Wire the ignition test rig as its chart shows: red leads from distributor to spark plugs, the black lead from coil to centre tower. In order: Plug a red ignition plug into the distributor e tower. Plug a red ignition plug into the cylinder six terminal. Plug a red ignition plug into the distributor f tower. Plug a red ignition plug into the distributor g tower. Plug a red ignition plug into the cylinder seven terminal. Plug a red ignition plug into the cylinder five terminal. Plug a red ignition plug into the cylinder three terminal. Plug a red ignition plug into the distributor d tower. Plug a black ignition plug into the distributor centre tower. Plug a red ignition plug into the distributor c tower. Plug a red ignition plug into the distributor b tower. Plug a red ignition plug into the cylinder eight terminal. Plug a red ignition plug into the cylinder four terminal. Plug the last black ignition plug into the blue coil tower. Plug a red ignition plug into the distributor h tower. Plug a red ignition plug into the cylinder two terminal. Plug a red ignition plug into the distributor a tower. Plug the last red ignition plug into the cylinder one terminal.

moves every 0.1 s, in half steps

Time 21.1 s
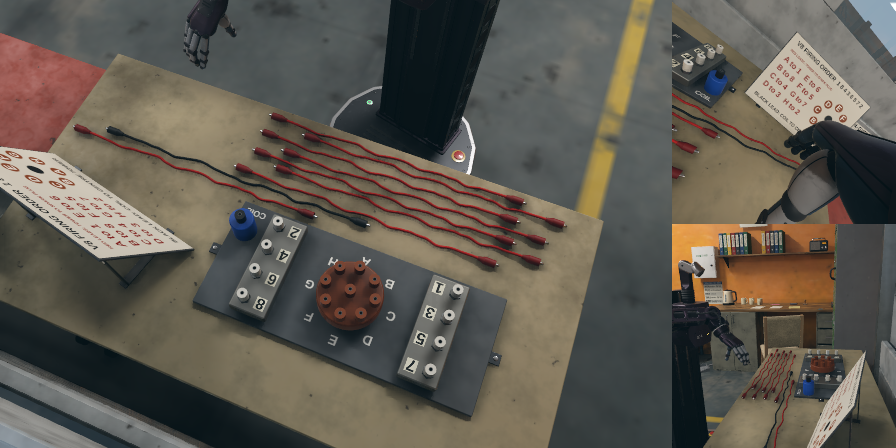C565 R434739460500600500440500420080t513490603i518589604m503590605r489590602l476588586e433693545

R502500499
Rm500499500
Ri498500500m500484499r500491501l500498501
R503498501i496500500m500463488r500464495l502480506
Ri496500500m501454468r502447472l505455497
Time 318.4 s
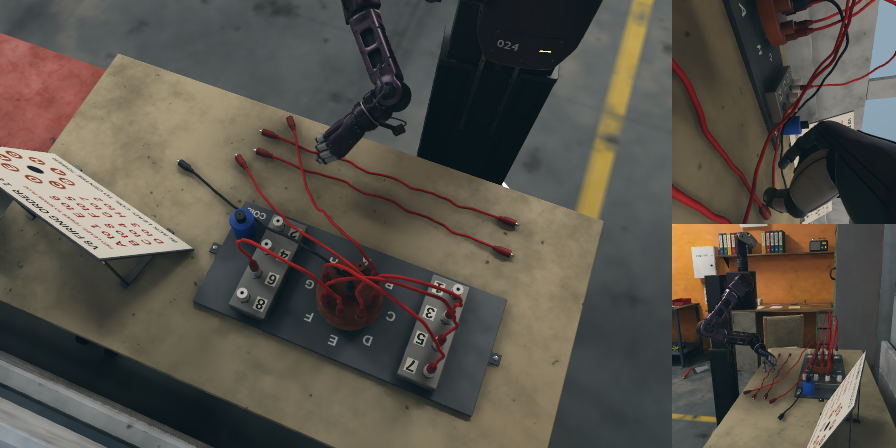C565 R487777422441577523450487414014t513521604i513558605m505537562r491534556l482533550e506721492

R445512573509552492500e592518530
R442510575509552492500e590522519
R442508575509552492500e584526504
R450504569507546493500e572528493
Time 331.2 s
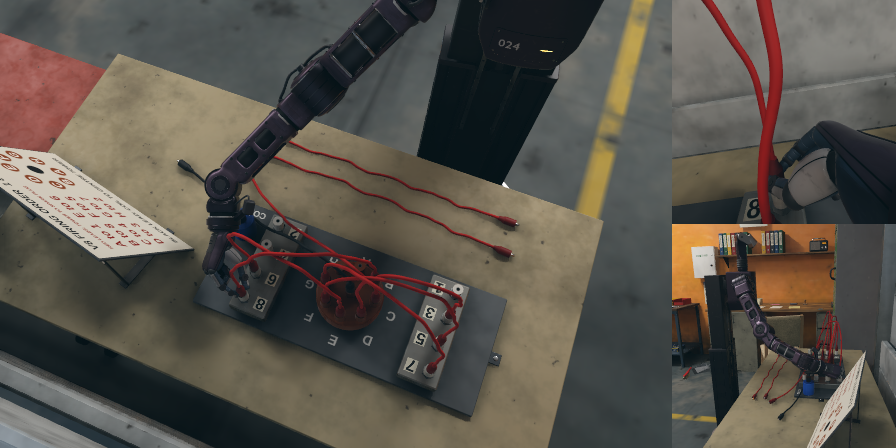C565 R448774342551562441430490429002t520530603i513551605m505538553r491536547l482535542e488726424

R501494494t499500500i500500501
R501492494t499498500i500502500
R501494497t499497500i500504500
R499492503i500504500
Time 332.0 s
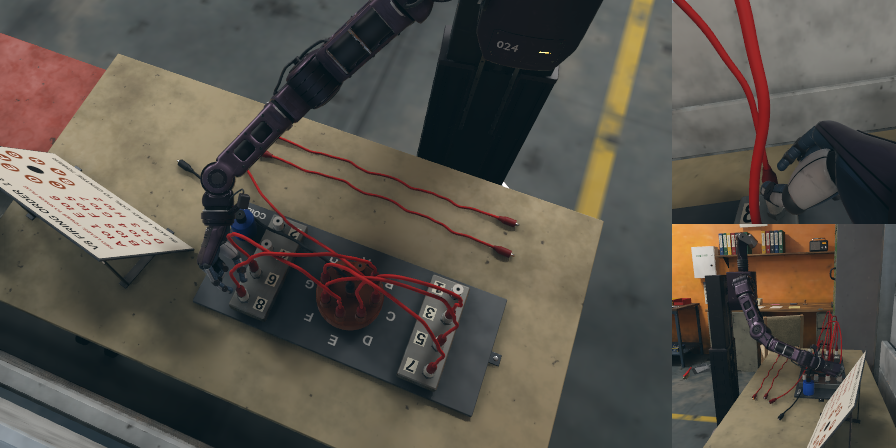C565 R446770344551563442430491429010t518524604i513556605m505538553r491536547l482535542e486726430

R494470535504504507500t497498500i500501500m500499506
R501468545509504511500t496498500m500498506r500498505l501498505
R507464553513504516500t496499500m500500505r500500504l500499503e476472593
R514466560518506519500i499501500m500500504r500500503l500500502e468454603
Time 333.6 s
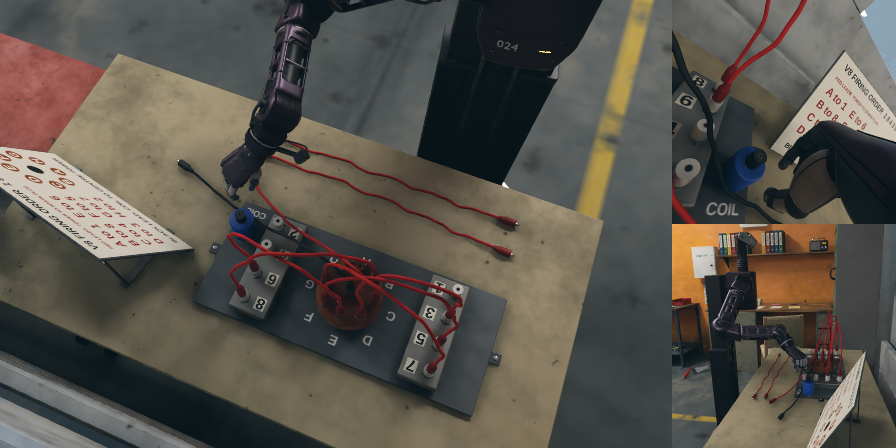C565 R449765392486599501423490437013t513521604i512558605m505536562r491534556l482533550e485717473

R501524548540508524500
R500524546540508524500
R499522542539508522500
R498520533533506517500
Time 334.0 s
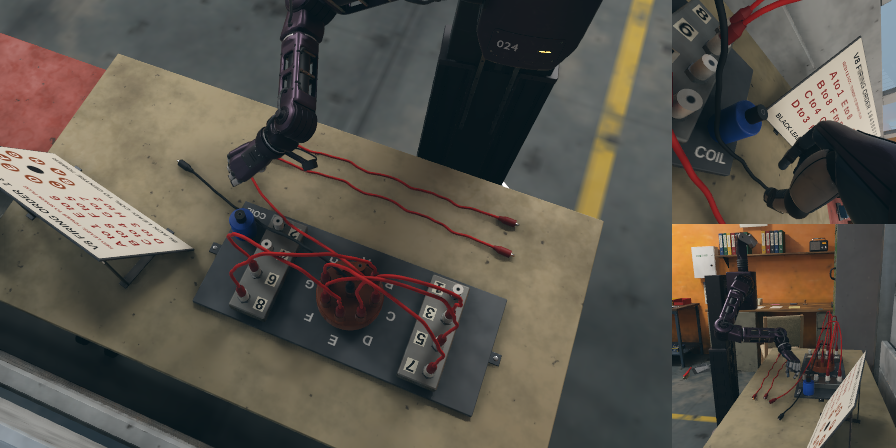C565 R448770402471592527421493439013t513521604i512558605m505536562r491534556l482533550e485718471

R499514520523504513500e552558484
R499512520519504511500e606602479
R501516526522506512500e616600473
R500522536528506513500e582564474
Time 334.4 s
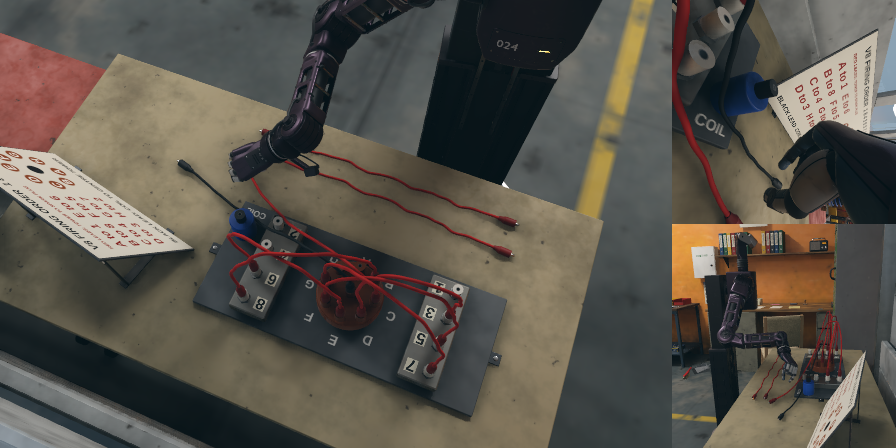C565 R447773407465584542419496441013t513521604i512558605m505536562r491534556l482533550e500733468

R495526539531506513500e553536482
R492524542526506514500e539522491
R493520541522504512500e535516496
R496518537516502509500e535516498
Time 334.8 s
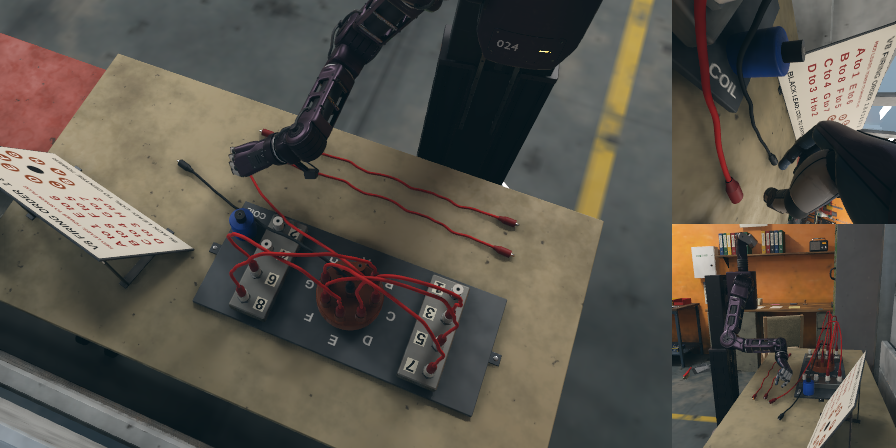C565 R445777415460572556417499443013t513521604i512558605m505536562r491534556l482533550e510739465

R497514528511502505500e528514498
R498506516e516508499
hold
hold
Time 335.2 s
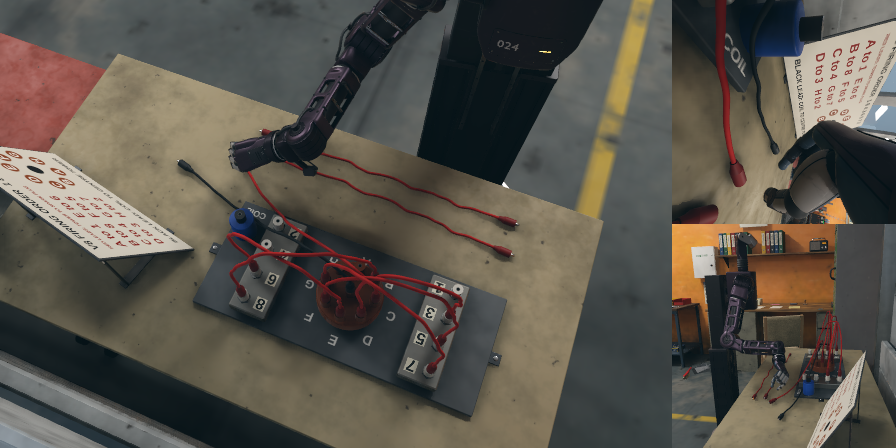C565 R444779420459567561417500444013t513521604i512558605m505536562r491534556l482533550e514741465

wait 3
R501500497
hold
R501500497
hold
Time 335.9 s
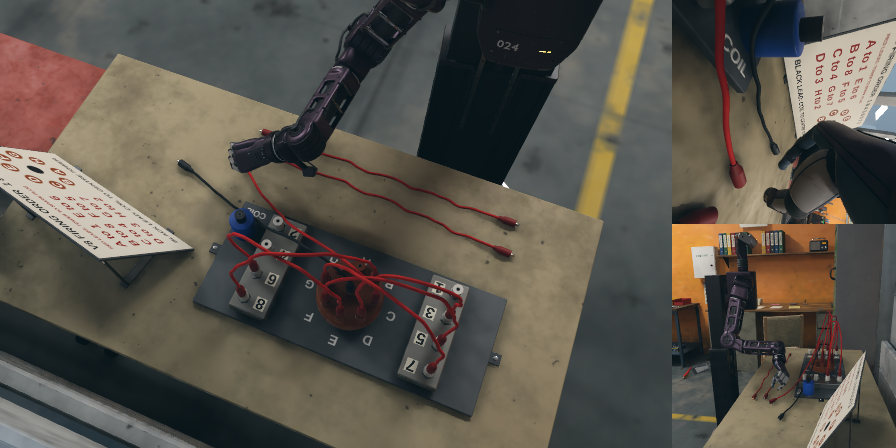C565 R444779420459567561417500444013t513521604i512558605m505536562r491534556l482533550e513741465

hold
R499514503t500498500i500502500e511506495
R496530508e522510490
R495542511501498502500i500501500e519508489
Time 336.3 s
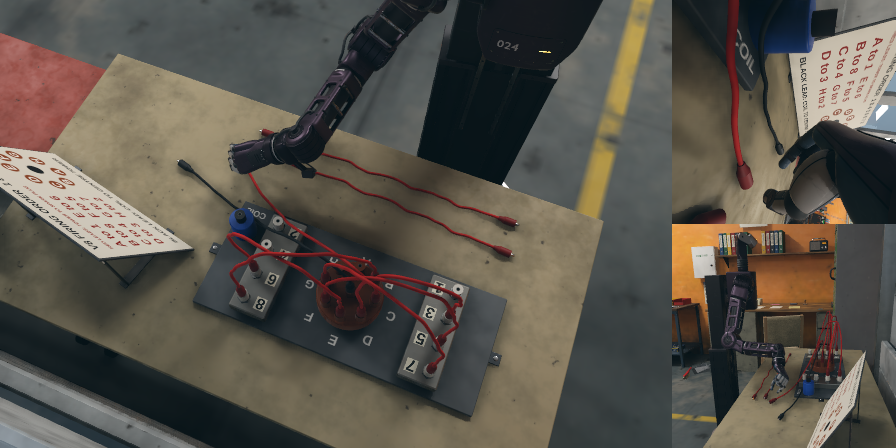C565 R443783421459567561417500444015t512520604i513559605m505537562r491534556l482533550e515742464

R497546509
R496544508
R498536504
R499526503
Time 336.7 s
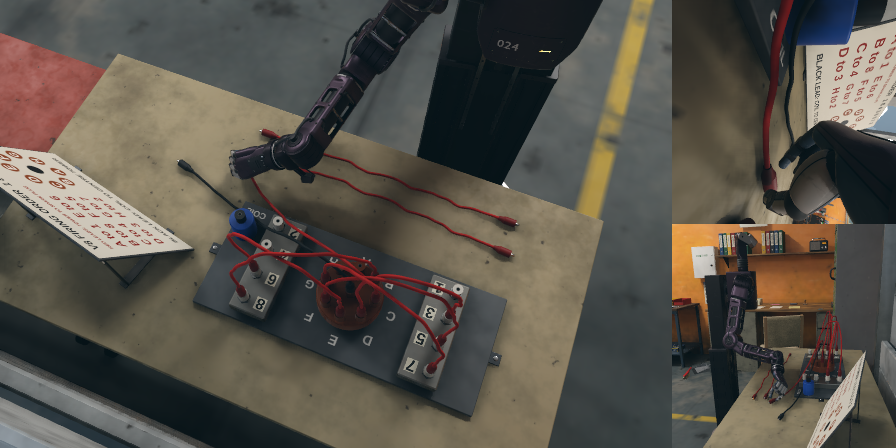C565 R442791423458567561417500444016t512519604i513559605m505537562r491534556l482533550e517742462

R501518502
hold
hold
hold
Rt500504500i500496500
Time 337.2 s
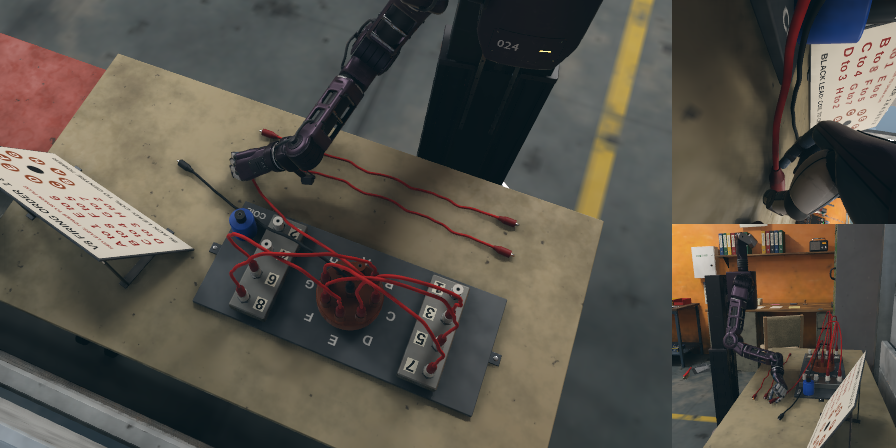C565 R442793423458567561417500444016t512519604i513559605m505537562r491534556l482533550e517743462

R500500500
Rt500504500i500495500
R502500499t500503500i500495500
Rt500503500i500495500
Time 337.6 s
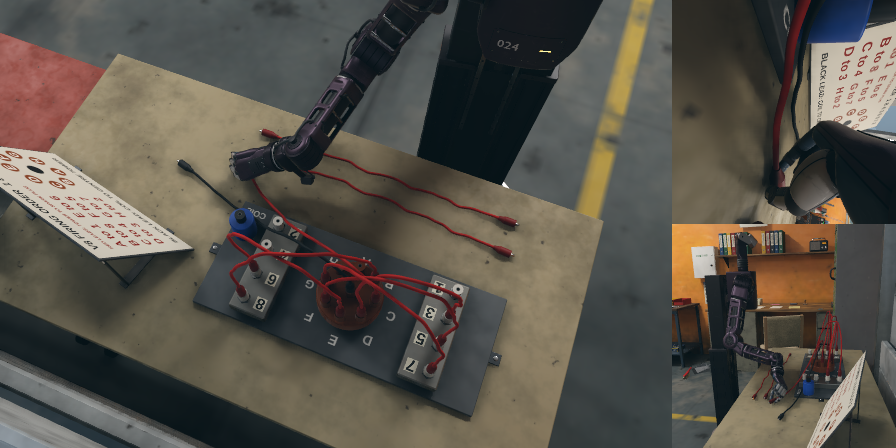C565 R442793423458567561417500444008t513524604i513553605m505537562r491534556l482533550e517743462

Rt500503500i501495500
Rt500503500i500498500
Rt501508498i502491497m500500499r500500499l500500499
Rt502517494i503482492m500500497r500500497l500500498
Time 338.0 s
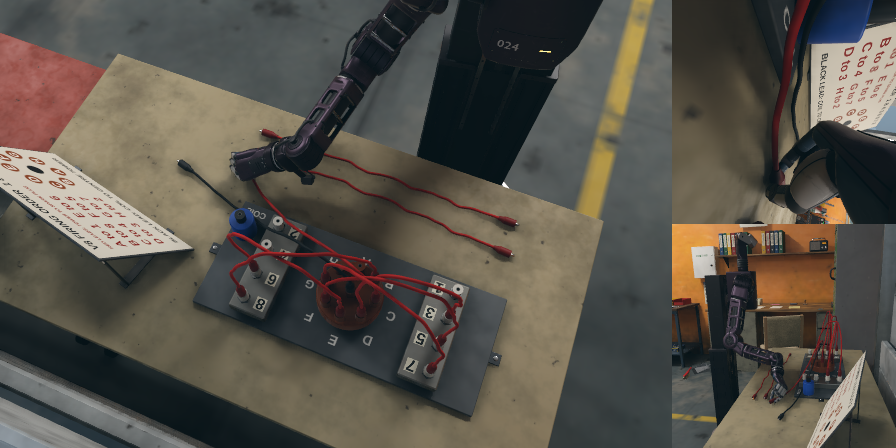C565 R442793423458567561417500444005t513526604i513551605m505537562r491534555l482533550e517743462

Rt503525490i505475488
Rm500500497l501500498
Rt503525489m500500497r500500498l501500498
R502496499r500500498
R502488499m500500497r500500498l500500498
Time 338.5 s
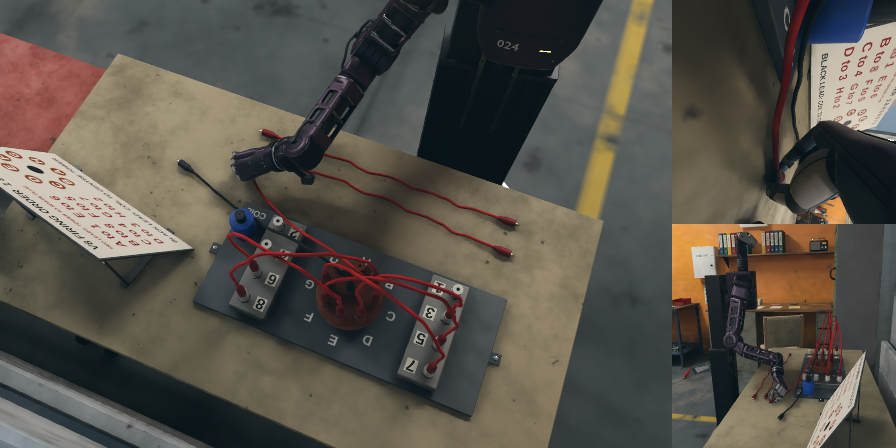C565 R442793423458567561417500444004t513527604i513550605m506537557r492534552l483533547e517743462

R502470499495498496500
R502448496487496492500t503524490i505475488m500500498r500500498l500500498
R507432481474492479500m500500498r500500498
R514420457454484463500
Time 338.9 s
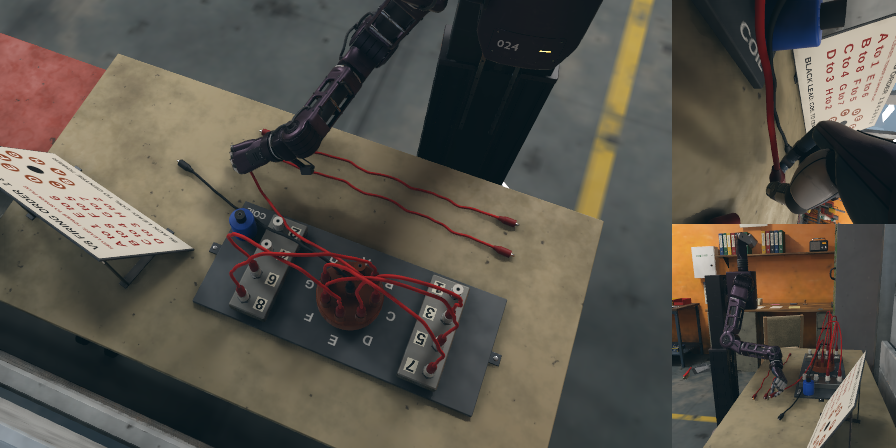C565 R442784421462575554419501442004t513527604i513550605m506537555r492533550l482533545e516741467

R521418431439480449500
R525424416432478442500m500501498r500501499l500501499e449474517
R525436408434480441500e448478498
R526444406436482440500e445476489
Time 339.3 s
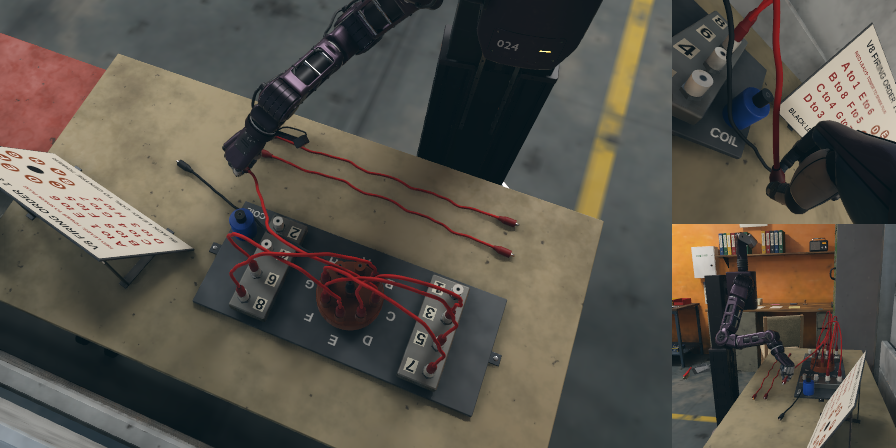C565 R448770405491599512429502430004t513527604i513550605m506538553r492534548l482534544e507736470

R524452400437484439500e442476478
R523460391436486432500r500501499l500501499
R519470388441488436500
R519482391453490447500
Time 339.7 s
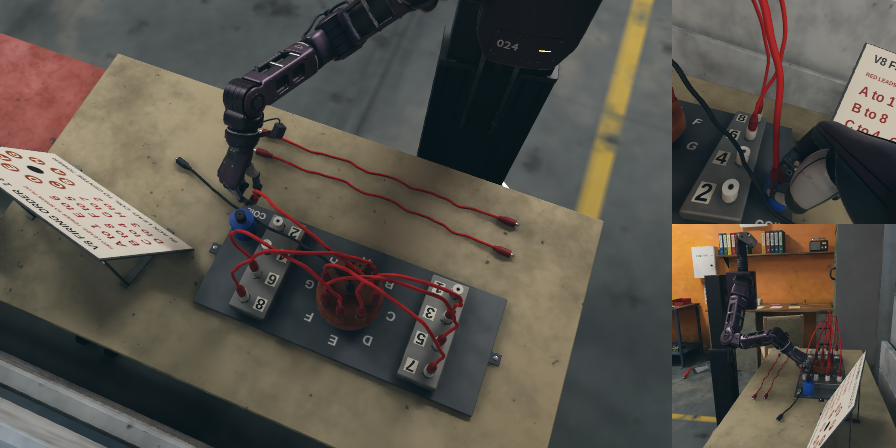C565 R454762383535590473437501422004t513527604i513550605m506538552r492535548l482535543e498734461

R520496407467494462500
R520506426478496474500r499501499
R517508453486498486500
hold
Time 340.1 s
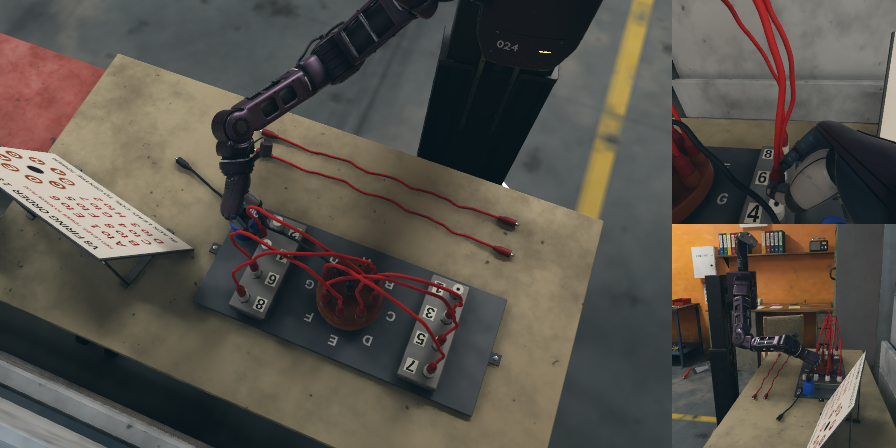C565 R459762367553575461441500420004t513527604i513550605m506538552r491536547l482535543e497735449

R504500495
hold
hold
hold
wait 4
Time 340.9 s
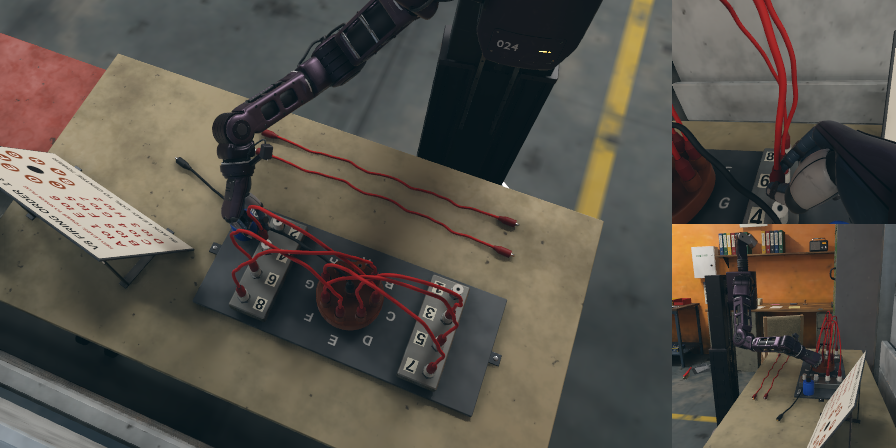C565 R459762367554574460440499420004t513527604i513550605m506538552r491536547l482535543e497736449

R503506501501500502500
R503514501502500503500
R503520501501500504500
R503522501501500504500
